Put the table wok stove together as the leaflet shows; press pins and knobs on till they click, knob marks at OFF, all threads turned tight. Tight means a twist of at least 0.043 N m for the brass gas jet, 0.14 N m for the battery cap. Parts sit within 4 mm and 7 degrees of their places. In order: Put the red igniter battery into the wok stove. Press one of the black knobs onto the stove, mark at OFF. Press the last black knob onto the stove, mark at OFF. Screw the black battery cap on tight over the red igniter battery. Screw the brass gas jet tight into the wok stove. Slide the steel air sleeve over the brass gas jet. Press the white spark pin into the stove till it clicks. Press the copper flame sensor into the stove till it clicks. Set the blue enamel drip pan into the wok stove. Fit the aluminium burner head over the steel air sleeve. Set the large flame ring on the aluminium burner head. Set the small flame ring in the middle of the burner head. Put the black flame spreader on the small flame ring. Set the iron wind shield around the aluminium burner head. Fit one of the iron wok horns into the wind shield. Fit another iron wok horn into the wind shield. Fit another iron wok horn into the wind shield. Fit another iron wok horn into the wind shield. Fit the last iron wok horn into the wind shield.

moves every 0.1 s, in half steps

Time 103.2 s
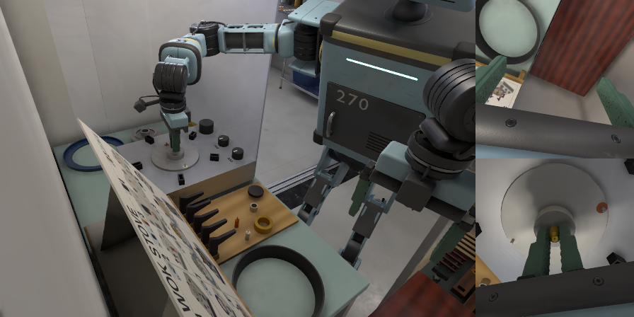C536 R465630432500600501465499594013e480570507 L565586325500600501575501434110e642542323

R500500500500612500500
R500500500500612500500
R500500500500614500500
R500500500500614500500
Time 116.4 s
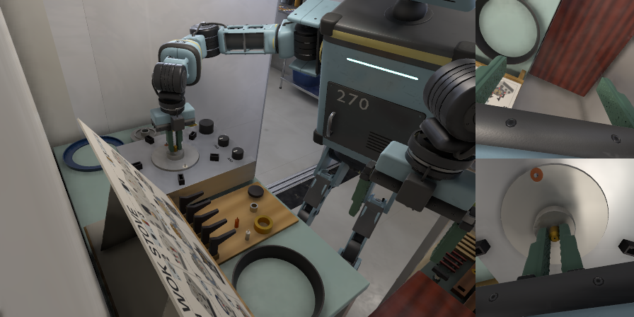C536 R465630432501600501591499541013e480571507 L565586325500600501575501434110e642542323

R500502500500612500500
R502502500500612500500e500498502
R502502500500612500500
R502502500500612500500
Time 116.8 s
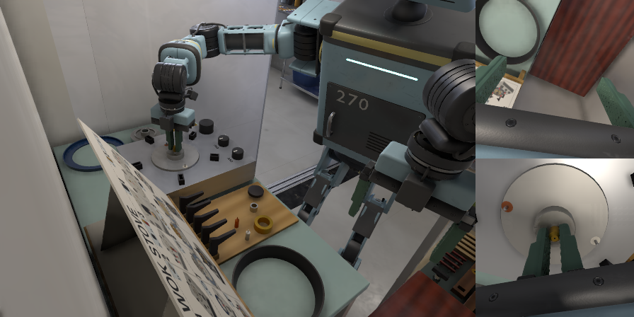C536 R465630432501600500591499458013e480571507 L565586325500600501575501434110e642542323

R502502500500612500500
R502502500500612500500
R502502500500612500500
R502502500500614500500e500498502
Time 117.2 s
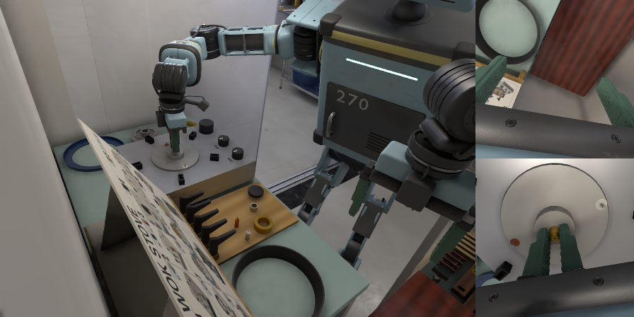C536 R465630432500600500528500404013e480573507 L565586325500600501575501434110e642542323

R502502500498612500500
R502502500498612500500
R500502500500612498500
R500502500500612498500
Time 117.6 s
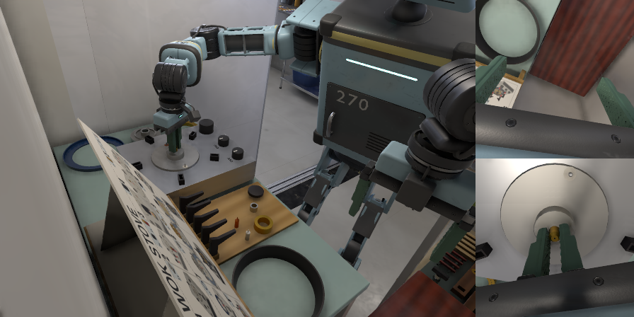C536 R465630432500600500446500416013e480573508 L565586325500600501575501434110e642542323

R500502500498612500500e500496500
R500502500500612500500
R500502500500608500500
R500502500500570500500
